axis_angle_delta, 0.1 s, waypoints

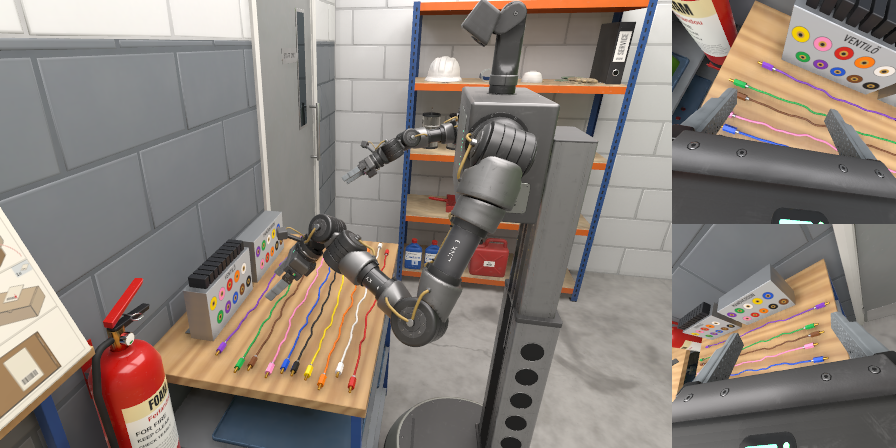R 515 -425 277, 80 28 -53, 7 -92 -39, 110. L 576 238 193, 66 11 -74, 16 -99 0, 110. Base. Camera 215 1126 771, 20 -90 -40, -98 -22 0

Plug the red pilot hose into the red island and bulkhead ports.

right position: 1.3 1.2 -4.2; rotation: -0.42 -0.16 -0.89 9.0
left position: 0.0 0.0 0.0
base: 0.0 0.0 0.1
